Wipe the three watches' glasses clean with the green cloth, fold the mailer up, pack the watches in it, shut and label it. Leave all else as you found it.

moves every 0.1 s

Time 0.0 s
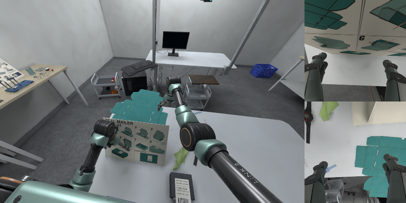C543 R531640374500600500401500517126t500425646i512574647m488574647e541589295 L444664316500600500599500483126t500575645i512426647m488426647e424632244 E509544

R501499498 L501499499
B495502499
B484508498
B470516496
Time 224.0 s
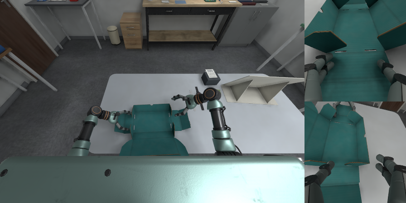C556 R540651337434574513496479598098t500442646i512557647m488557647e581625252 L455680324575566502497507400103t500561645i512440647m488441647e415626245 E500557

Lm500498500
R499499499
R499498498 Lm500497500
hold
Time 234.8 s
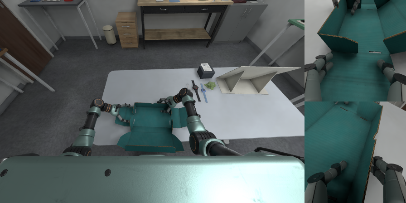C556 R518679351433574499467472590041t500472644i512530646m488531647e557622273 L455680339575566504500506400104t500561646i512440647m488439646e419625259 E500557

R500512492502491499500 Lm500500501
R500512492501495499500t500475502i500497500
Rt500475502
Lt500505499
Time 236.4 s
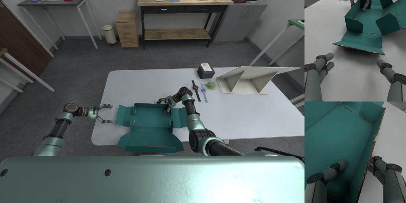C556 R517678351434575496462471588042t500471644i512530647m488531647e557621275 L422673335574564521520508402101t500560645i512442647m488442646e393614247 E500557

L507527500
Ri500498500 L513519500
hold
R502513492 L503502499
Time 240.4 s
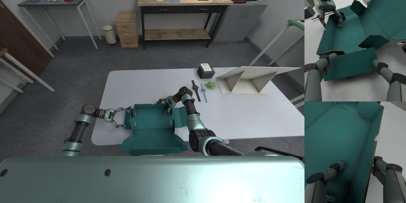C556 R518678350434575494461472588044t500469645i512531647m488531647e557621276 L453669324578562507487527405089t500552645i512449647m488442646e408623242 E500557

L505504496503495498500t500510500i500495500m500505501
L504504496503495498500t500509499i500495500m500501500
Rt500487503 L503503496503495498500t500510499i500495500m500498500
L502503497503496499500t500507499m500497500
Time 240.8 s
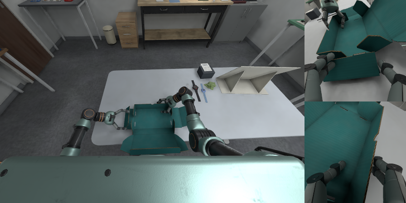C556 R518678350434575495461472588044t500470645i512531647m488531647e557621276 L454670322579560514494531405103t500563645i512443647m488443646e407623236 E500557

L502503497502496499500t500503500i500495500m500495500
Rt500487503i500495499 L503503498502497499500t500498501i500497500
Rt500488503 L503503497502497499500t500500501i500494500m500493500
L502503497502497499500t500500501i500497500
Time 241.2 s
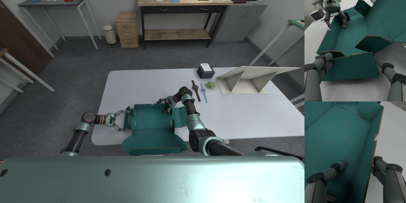C556 R518678350434575494461472588044t500470645i512531647m488531647e557621276 L455671321579558520499534406110t500564645i512438647m488436646e407622232 E500557

L502503497501497499500t500504500i500494500m500491500
L502503498501498499500t500503500i500497500m500494500
Ri500494499 L503502498501498499500t500506500i500494500m500492500
L503503498502497499500t500503500i500497500m500496500
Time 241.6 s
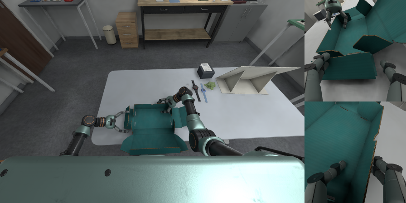C556 R518678350434575494461472588043t500470645i512531647m488531647e557621276 L455672320579556524503536407123t500570645i512432647m488427646e407622229 E500557

L505503499502494499500t500504500i500496500m500496500
L508503500503490498500t500503500i500497500m500498500
L511503500503486497500
Ri500494498 L512503501503484497500t500500501i500501500m500502501
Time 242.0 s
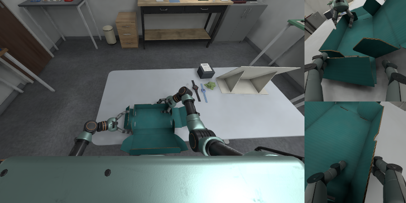C556 R518678350434575494461472588043t500470645i512531647m488531647e557621276 L458673320577553536515540409126t500573645i512428647m488423646e409622222 E500557

L510500503500487498500t500499500i500501500m500504501
L507497504495491499500t500496500i500503500m500506501
L504494507490494500500m500507501
L504491509487496500500t500495501i500504500m500506501
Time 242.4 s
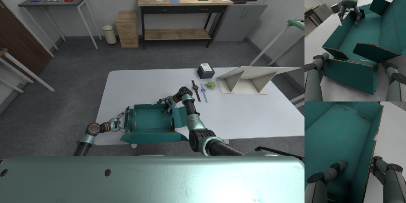C556 R518678350434575494461472588043t500470645i512530646m488531647e557621276 L460672321571554544528535411125t500571645i512431647m488427646e413622218 E500557

L505489510487498500500t500495501i500503500m500506501
L505490510489499500500i500504499m500505500
Ri500495500 L505492510492499500500t500496500i500504500m500505500
L506493510494500499500t500498500i500504500m500505500
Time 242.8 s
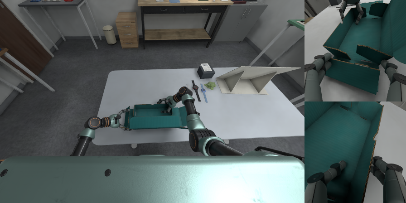C556 R518678350435575494461472588043t500470645i512530646m488531647e557621276 L460669323569562536528523407117t500571645i512437647m488435647e413623224 E500557

L507493510496500499500t500500501i500504500m500505500
L507492510497501499500i500505500m500505500
L508492509500504499500i500505500m500505500
Ri500496499 L509493507503506499500t500487503i500504501m500504501
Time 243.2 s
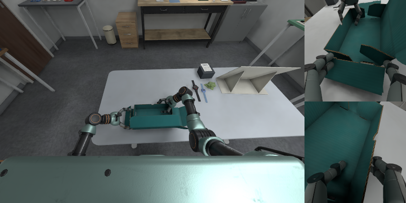C556 R518678350434575494461472588043t500470645i512530647m488531647e557621276 L461668326571563532522523405117t500576644i512443647m488441646e415625228 E500557

L508494505503504499500t500471505i500514502m500515502
Rt500488502 Lt500456504i500525501m500526501
Lt500454502i500526499m500529500
Lt500463500i500516499m500519499
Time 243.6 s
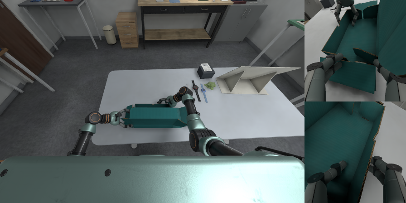C556 R519679351435576495461472587041t500471644i512530646m488531647e558621276 L461668325571563530517525405067t500550648i512467647m488464648e415625229 E500557

Rt500486503i500497500 Lt500480500i500501500m500504500
Lt500493500i500490501m500493501
Rt500485503 Lt500502500i500484501m500487501
Lt500509500i500483500m500483500
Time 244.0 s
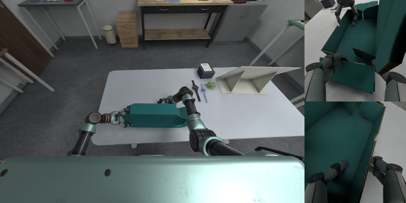C556 R519679351435576495461471587042t500472644i512531646m488531647e558621276 L461668325571563530518525405077t500551648i512457649m488457649e414625229 E500557

Rt500484503 Lt500510499i500486499m500486499
Lt500509499i500490499m500489499
Lt500495498i500506499m500506499
Lt500494498i500508499m500508499
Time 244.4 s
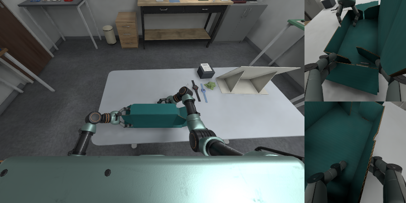C556 R519679351435576495461472587042t500471644i512530647m488531647e557621276 L461667326571563531518526405090t500557647i512451647m488449647e414625229 E500557

Rt500484504 Lt500497498i500498499m500499499
Rt500483504 L503499500498500497500t500498500
Ri500497500 L500500497497503497500t500499500i500493500
Rt500483503 L497502494496505497500i500496500
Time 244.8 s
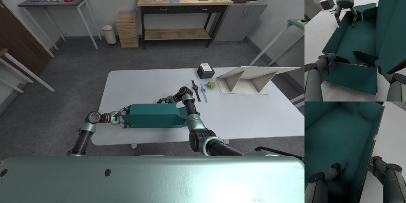C556 R518678351435575495461471587042t500471645i512530647m488531647e557621276 L461667325573562528516524404092t500555646i512447647m488445646e413625230 E500557

L495504492496506497500t500501500m500499500
L492504494498510499500t500502500i500498500m500500501
Rt500482503 L491503497500514501500t500502500i500498500m500500501
L490502499501517502500t500502500i500497500
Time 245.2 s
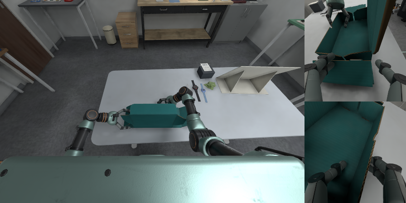C556 R518678351434575495461471587042t500471645i512530647m488531647e557621276 L458669322577562515501523403097t500557646i512445647m488442647e410624234 E500557

Ri500497499 L491503500502518502500t500503500m500500501
Rt500482502 L490504500504518502500t500502500m500501500
L490506500506517503500t500503500i500497500m500499500
Ri500498499 L489508500507516503500
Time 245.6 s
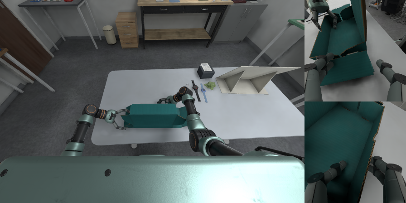C556 R518678351434575495461471587042t500471645i512530647m488531647e557621276 L454670322577564502480528406101t500559646i512442647m488440647e410624242 E500557

Rt500482503 L490508500508516503500
L491507502509515503500
Ri500498500 L492506503510514503500m500503501
Rt500481503 L494506504510512503500m500504501
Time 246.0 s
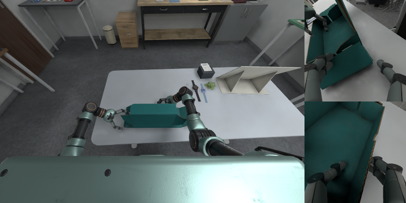C556 R518679351434575495461471587042t500471644i512530646m488531647e557621276 L450673322574567495458540419104t500561646i512441647m488438646e410624247 E500557

L495505504509511502500t500497500i500501500
L497503504507508501500m500503501
L499501504506505500500t500488501i500508501m500509501
L501501504505503500500t500478500i500516501m500517501
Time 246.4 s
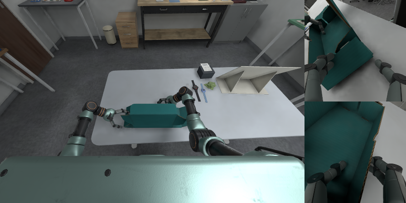C556 R518678351434575495461471587042t500471644i512530646m488531647e557621276 L449674324573568495450548428092t500553646i512445648m488442647e410624249 E500557

L501501504504503500500t500471498i500522500m500524501
L501501504504502499500t500474496i500521499m500524500
L502501503504500497500t500477494i500520497m500523497
L505501502503496495500t500489497i500509498m500511498
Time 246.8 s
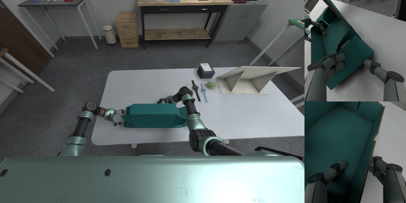C556 R518679351435575495461472587042t500471644i512530646m488531647e557621276 L449674325574567497449553432042t500528644i512471646m488468646e410624249 E500557

Ri500498500 L508501502502492492500t500498500i500499500m500501500
L511501502501489490500t500503501i500493501m500495501
L515502502501487488500t500509502i500489501m500489501
Rt500481503 L516502501501489490500t500514502i500487500m500486500
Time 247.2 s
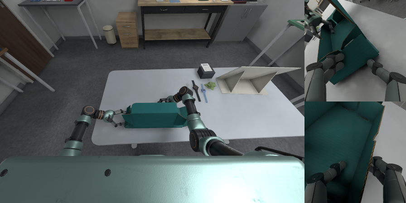C556 R519678351435576495460472587044t500470645i512530647m488531647e558621276 L450675326580559508464559427059t500540644i512464647m488463647e409623244 E500557

Lt500511502i500488500m500489500
Lt500506501i500490500
Lt500501501i500495500
Rt500483503 Li500499500m500497500
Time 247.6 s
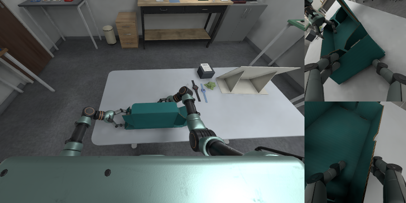C556 R519678351435576495460472587044t500469645i512530647m488531647e557621276 L451674326581558510466560427078t500550645i512454647m488456647e408623243 E500557

L510502499500498497500t500498501
L509502499500499498500t500500501i500498500m500495500
Rt500484503 L502501499499502501500m500495500
L493500500499505503500t500501502m500494500
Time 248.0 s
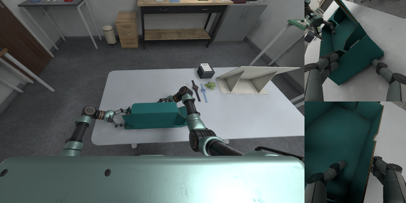C556 R519678351435576495460472587044t500469645i512530647m488531647e557621276 L451674326580559508464559428080t500549645i512453647m488452647e409623244 E500557

L484498501499506504500
Rt500484503 L478496501499505504500t500499500i500501500m500501500
Rt500484503 L477496501498503503500t500495499i500503500m500503500
L478496502t500488499i500509500m500509500
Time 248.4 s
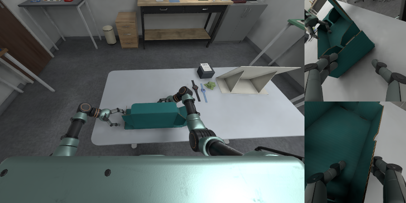C556 R518678351435575495461472587044t500470645i512531647m488531647e557621276 L442673326577564501455556430078t500547646i512452647m488451646e404621247 E500557

L480495502498499500500t500484498i500513499m500512500
Rt500485503 L482495502498499500500t500493499i500507500m500506500
L485496502497499501500t500504500i500501500
L486496503497499502500t500505501i500500501m500502500
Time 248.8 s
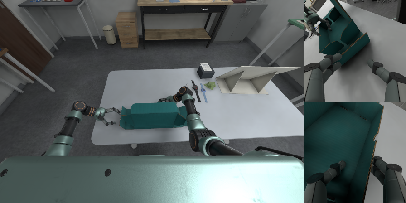C556 R518678351435575495460472587044t500470645i512531647m488531647e557621276 L435671326577564500456553428063t500540645i512460646m488459646e399619249 E500557

L487496503496499502500
Ri500497499 L487496503496500502500i500501500
L491497502
hold
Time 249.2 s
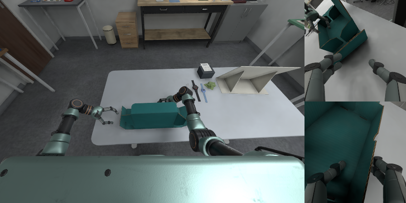C556 R518678351435576495460472587044t500470645i512531647m488531647e557621276 L431669327575566498455549426063t500541646i512461647m488461647e397617251 E500557

Rt500486503
hold
hold
hold
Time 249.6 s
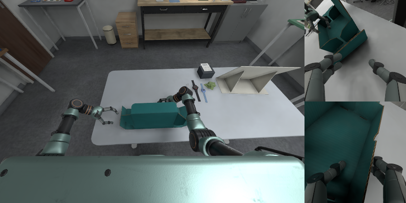C556 R518678351435576495460472587044t500470645i512531647m488531647e557621276 L431669327575566498455549426063t500541646i512461647m488461647e397617251 E500557

hold
L499501501
Rt500486503
hold
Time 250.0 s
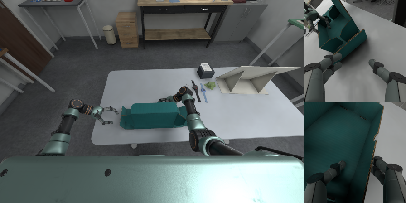C556 R518678351435576495460472587044t500470645i512531647m488531647e557621276 L431669327575566498455549426063t500541646i512461647m488461647e397617251 E500557

hold
L502497504503505504500t500493500i500507500m500507500
Rt500487503i500496499 L504494506506510508500t500488500i500512500m500512500
L506491508508513510500t500488500i500512500m500512500
